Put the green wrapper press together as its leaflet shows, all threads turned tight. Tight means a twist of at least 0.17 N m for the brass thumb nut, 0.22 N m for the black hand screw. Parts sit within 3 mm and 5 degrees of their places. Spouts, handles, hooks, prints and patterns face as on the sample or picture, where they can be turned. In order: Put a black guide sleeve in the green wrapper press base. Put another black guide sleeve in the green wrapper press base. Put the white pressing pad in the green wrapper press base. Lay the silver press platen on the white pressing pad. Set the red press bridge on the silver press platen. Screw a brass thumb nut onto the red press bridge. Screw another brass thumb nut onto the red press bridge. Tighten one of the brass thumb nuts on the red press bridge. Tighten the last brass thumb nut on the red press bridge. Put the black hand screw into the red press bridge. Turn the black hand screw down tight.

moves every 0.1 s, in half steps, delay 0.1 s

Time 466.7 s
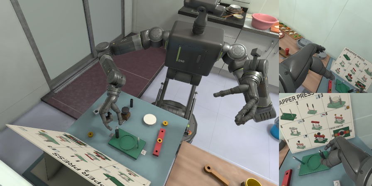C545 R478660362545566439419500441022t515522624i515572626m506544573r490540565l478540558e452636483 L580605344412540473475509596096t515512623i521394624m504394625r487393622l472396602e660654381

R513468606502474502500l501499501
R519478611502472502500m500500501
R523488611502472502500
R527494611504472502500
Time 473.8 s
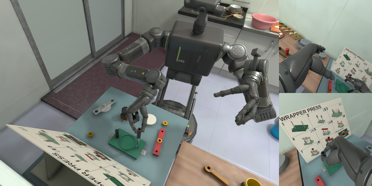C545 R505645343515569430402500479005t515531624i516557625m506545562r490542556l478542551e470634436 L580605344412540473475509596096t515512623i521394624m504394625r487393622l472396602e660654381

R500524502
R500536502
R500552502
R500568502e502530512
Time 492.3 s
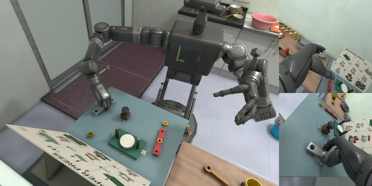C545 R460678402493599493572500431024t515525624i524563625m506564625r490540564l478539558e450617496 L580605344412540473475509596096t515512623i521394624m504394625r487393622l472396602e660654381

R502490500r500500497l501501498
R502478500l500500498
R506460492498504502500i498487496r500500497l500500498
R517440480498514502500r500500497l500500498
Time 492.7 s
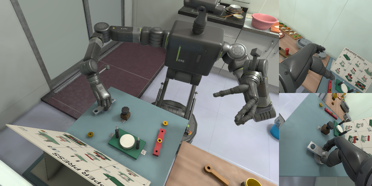C545 R460676402493600493572500430024t515526624i523564625m506564625r490540561l479540555e450617496 L580605344412540473475509596096t515512623i521394624m504394625r487393622l472396602e660654381

R527430465500526500500
R533432453500536500500t502525492r500501498l500501498
R536440447500542500500
R538448445498544500500e499476462
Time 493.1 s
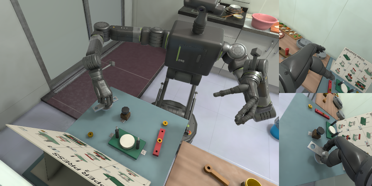C545 R465664394491599494556500417024t515526624i523564626m506564626r491541558l479541552e449614493 L580605344412540473475509596096t515512623i521394624m504394625r487393622l472396602e660654381

R538452443500544500500m500487494r499501499l500501499
R540454443500544500500
R540456441500544500500
R542460441498544500500t501525492r500501499l500501499
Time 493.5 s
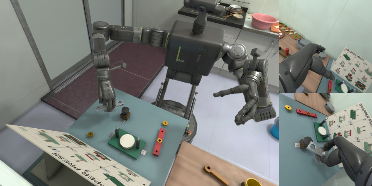C545 R471656383490599497530500405024t515526624i523564625m507564625r490541557l478542552e450610483 L580605344412540473475509596096t515512623i521394624m504394625r487393622l472396602e660654381

R542462439498544500500
R542464439500544500500
R542464437500544500500e524464413
R542468435500544500500e531462411
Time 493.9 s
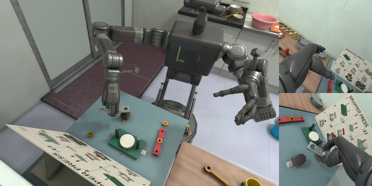C545 R479650372490599500503500400024t515526624i523564625m507564625r490542556l478542551e453604469 L580605344412540473475509596096t515512623i521394624m504394625r487393622l472396602e660654381

R542472435498546500500e537462411
R542474435498544500500
R544480435498544500500
R544484433500544500500
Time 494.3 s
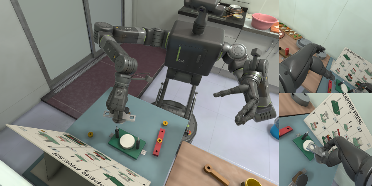C545 R485646361490599502478500402024t515526624i523564625m507564625r490542556l478542551e458599457 L580605344412540473475509596096t515512623i521394624m504394625r487393622l472396602e660654381

R542498439500540500500
R536514445500534500500
R527528461500522500500
R515530478500512500500
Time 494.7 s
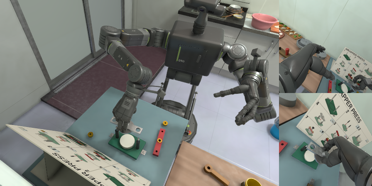C545 R493649348491599505453500412024t515526624i523564625m507564625r490542556l478542551e470597438 L580605344412540473475509596096t515512623i521394624m504394625r487393622l472396602e660654381

R506520494
R500508502
hold
hold
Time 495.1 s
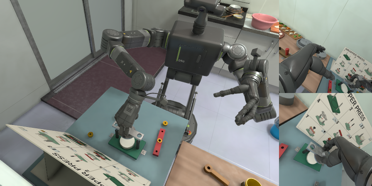C545 R494652347491599505452500412024t515526624i523564625m507564625r490542556l478542551e470599436 L580605344412540473475509596096t515512623i521394624m504394625r487393622l472396602e660654381

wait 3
R500496504
hold
R500496504
hold
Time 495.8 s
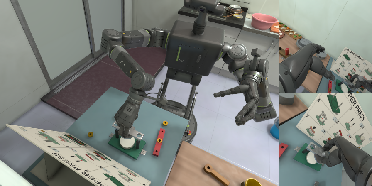C545 R494652348491599505452500412024t515526624i523564625m507564625r490542556l478542551e470599437 L580605344412540473475509596096t515512623i521394624m504394625r487393622l472396602e660654381

hold
R500508502498502500500
R498520502496502500500e500508496
R498536502e498514498
R498540502e500516494
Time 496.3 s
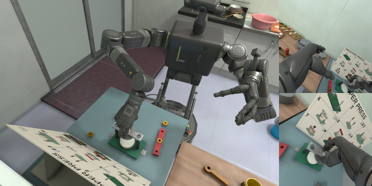C545 R493655348491600504451499413024t515526624i523564625m507564625r490542556l478542551e470600437 L580605344412540473475509596096t515512623i521394624m504394625r487393622l472396602e660654381

R500534502
R502526502
R502514502
R502510502
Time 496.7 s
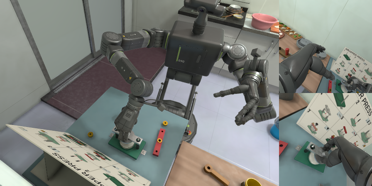C545 R493662347491600503451499413024t515525624i523564625m507564625r490542556l478542551e470603436 L580605344412540473475509596096t515512623i521394624m504394625r487393622l472396602e660654381

hold
R500500502
hold
hold
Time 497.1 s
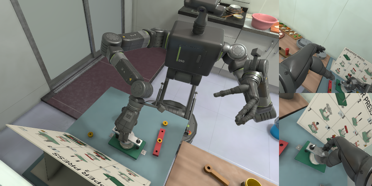C545 R493663347491600503451499413024t515525624i523563625m507564625r490542556l478542551e470603436 L580605344412540473475509596096t515512623i521394624m504394625r487393622l472396602e660654381

hold
R502496502500502500500
hold
R502496502500500500500
hold
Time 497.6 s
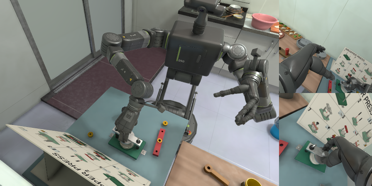C545 R494663347491600504451499413024t514525624i523563625m507564625r490542556l478542551e470603436 L580605344412540473475509596096t515512623i521394624m504394625r487393622l472396602e660654381

R500496504
R498496504498504500500
hold
R498496502500500500500
R498496500500496498500
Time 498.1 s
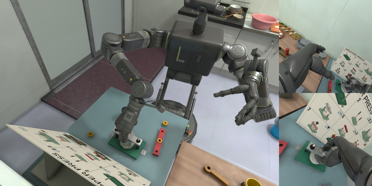C545 R493663348491600503449498414024t514525624i523563625m507564625r490542556l478542551e470604436 L580605344412540473475509596096t515512623i521394624m504394625r487393622l472396602e660654381

hold
R500494498500500500500
R502494500500504500500
R504494500
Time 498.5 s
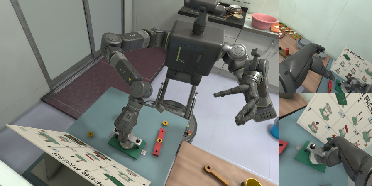C545 R493663347492600503451499413024t515525624i523564625m507564625r490542556l478542551e469604436 L580605344412540473475509596096t515512623i521394624m504394625r487393622l472396602e660654381

R504496502500500500500
R502496504
hold
hold
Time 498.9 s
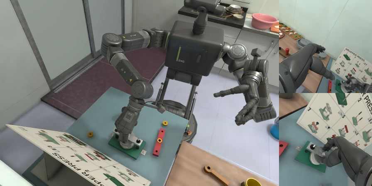C545 R494663347492600504450499413024t515525624i523563625m507564625r490542556l478542551e470604436 L580605344412540473475509596096t515512623i521394624m504394625r487393622l472396602e660654381

hold
R500504502
R500514502
R500526502
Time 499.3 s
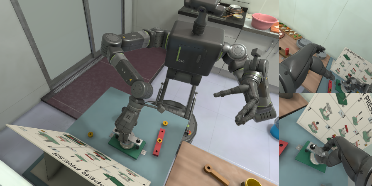C545 R493665347491600504450499413024t515525624i523563625m507564625r490542556l478542551e470605436 L580605344412540473475509596096t515512623i521394624m504394625r487393622l472396602e660654381

R500528502
R502524502t503525493i499487496m498486494r500501499
R502516502e502504498
R502506502
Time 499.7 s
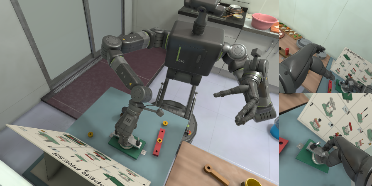C545 R493670347492600504450499413024t515525624i523563625m506564625r490543556l478542551e470607435 L580605344412540473475509596096t515512623i521394624m504394625r487393622l472396602e660654381

hold
hold
R500498502500498500500
hold
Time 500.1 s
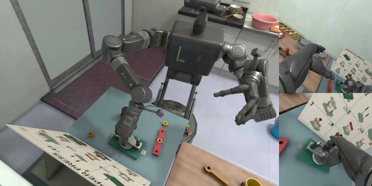C545 R493670347492600504450499413024t515525625i524563626m505563625r490543555l478542551e470607435 L580605344412540473475509596096t515512623i521394624m504394625r487393622l472396602e660654381

Rt502526492i499488496m500488495
hold
R500500502t500513497i499494498m500494498
R500498502t500499500i499500500m500499500
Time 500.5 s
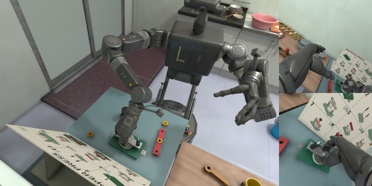C545 R493670347491600504451499413026t515523625i524564626m505564626r490543555l478542551e470607435 L580605344412540473475509596096t515512623i521394624m504394625r487393622l472396602e660654381

Ri499501500m500501500
Rt500499500i500502500m500502500
Rt500499500i500502500m500502500
Rt500498500i500503500m500503500
Rt500493500i500510500m500508500r500499504l501498502
Ri500513500m500509500l500499502
Rt500497499i500512499r500498507l500499504
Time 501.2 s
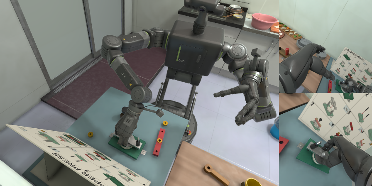C545 R493670347491600504451499413037t515519625i524570626m505570626r490542557l478541552e470607435 L580605344412540473475509596096t515512623i521394624m504394625r487393622l472396602e660654381

Ri500508499m501503500r500499504l500499503
R500488502i500501500m501501500r500500502l501498505
R500470502t500501500i500497500r500500502
R500448502i500495501l501499504
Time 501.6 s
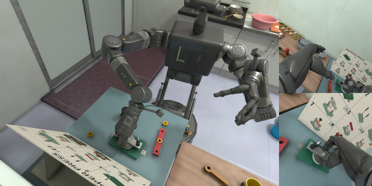C545 R493669347492600504451499413045t515518624i524579625m506575626r490541562l479539557e470606435 L580605344412540473475509596096t515512623i521394624m504394625r487393622l472396602e660654381

R500430504r500500502l500500502
R504426504500490500500r500500502
R508432502500476500500e494470516
R514448502500464498500
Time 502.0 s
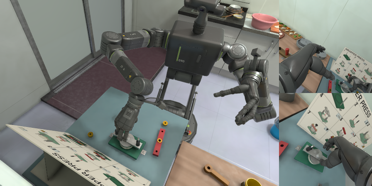C545 R494656348491600503456499410042t515518624i524575626m506575626r490541565l478539559e469601438 L580605344412540473475509596096t515512623i521394624m504394625r487393622l472396602e660654381

R518458505500458498500r500499501
R526466505502456496500
R532474505502454498500
R538484505502456498500
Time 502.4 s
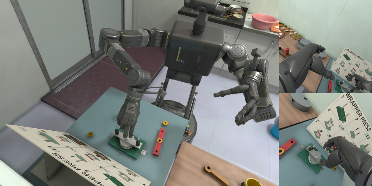C545 R497650348492600502479500402042t515518624i524575626m506575626r490540566l478539559e467599440 L580605344412540473475509596096t515512623i521394624m504394625r487393622l472396602e660654381

R542492505500456498500
R542496507500456496500e496506504
R540502507500456496500
R540504507502456496500
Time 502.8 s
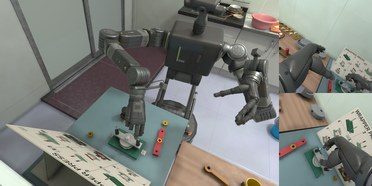C545 R505649349493600500508501400042t515518624i524575626m506575626r490540566l478539559e466601441 L580605344412540473475509596096t515512623i521394624m504394625r487393622l472396602e660654381

R540508505502456498500
R540510503500454498500
R538514505500456498500
R538516505502456496500
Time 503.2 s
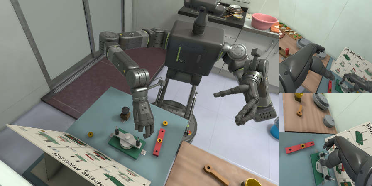C545 R512651349495600499536501407042t515518624i524575626m506575626r490540566l478539559e466604440 L580605344412540473475509596096t515512623i521394624m504394625r487393622l472396602e660654381

R538516505502456496500
R536516505500456498500
R536518505500454498500e515524478
R536520505500454498500
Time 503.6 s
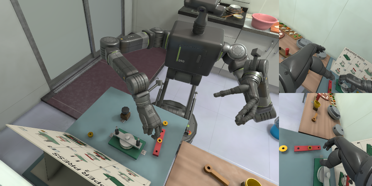C545 R520655350497600499564501423042t515518624i524575626m506575626r490540566l478539559e468610436 L580605344412540473475509596096t515512623i521394624m504394625r487393622l472396602e660654381

R536520505502456498500
R534524505502456498500
R532522505500456498500
R530528505500456498500
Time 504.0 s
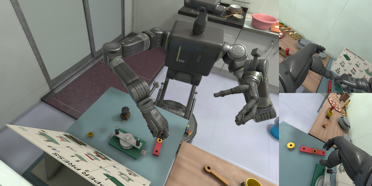C545 R527660350498600499583501445042t515518624i524575626m506575626r490540566l478539559e472615431 L580605344412540473475509596096t515512623i521394624m504394625r487393622l472396602e660654381

R530528505500458498500
R526530505502466498500
R518528505500478498500
R510522502
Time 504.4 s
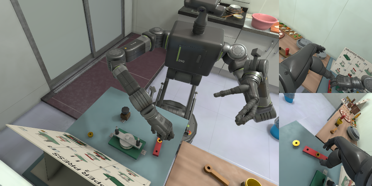C545 R532665351500600500594500465042t515518624i524575626m506575626r490540566l478539559e477620427 L580605344412540473475509596096t515512623i521394624m504394625r487393622l472396602e660654381

R504510502500496500500e506502496
Re504494496
hold
hold
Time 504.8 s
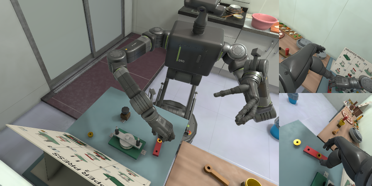C545 R532667351500600500594500466042t515518624i524575626m506575626r490540566l478539559e477620427 L580605344412540473475509596096t515512623i521394624m504394625r487393622l472396602e660654381

R500514502i500499500m500499500
R500532502t500501500
R500550502
R500552502
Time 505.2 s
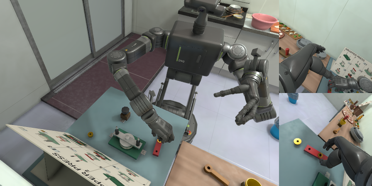C545 R532672351500600500594500466041t515518624i524574626m506574626r490540566l478539559e478623427 L580605344412540473475509596096t515512623i521394624m504394625r487393622l472396602e660654381

R500544502t500501500
R500532504
hold
R500506502
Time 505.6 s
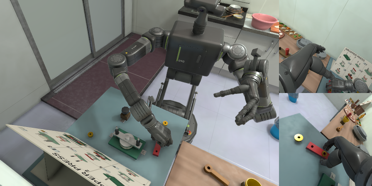C545 R532679351500600500594500466040t515519624i524574626m506574626r490540566l478539559e478627427 L580605344412540473475509596096t515512623i521394624m504394625r487393622l472396602e660654381

hold
hold
hold
Rt500505500i500494500m500494500
R500498502
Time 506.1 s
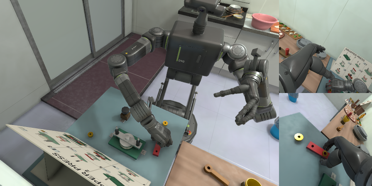C545 R532679351500600500594500466040t515519624i524574626m506574626r490540566l478539559e478627427 L580605344412540473475509596096t515512623i521394624m504394625r487393622l472396602e660654381

Ri500493500m500494500
Rt500504500i500493500m500494500
Rt500504500i500493500m500494500
Rt500504500i500493499m500494499
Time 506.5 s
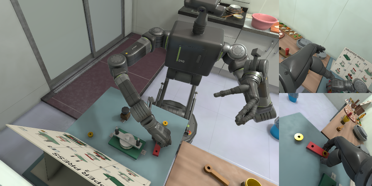C545 R532679351500600500594500466025t515525624i524565626m506565626r490540566l478539559e478627427 L580605344412540473475509596096t515512623i521394624m504394625r487393622l472396602e660654381

Rt499500500i500497499m500499499
Rt501509498i499495498m500497498r500500499
Rt502518495i499492497m500493497r500500497l501500497
Rt502523493i498489497m499490497
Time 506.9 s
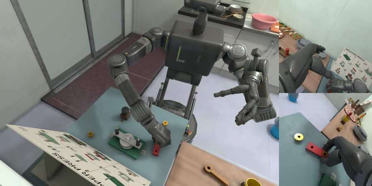C545 R532679351500600500594500466023t515526624i524563625m506564625r490540565l479539559e478627427 L580605344412540473475509596096t515512623i521394624m504394625r487393622l472396602e660654381

Rr500500497
Ri498488496m499490496r500500497l501500498
Rr500500497l500500498
R498496502r500500497l500500498
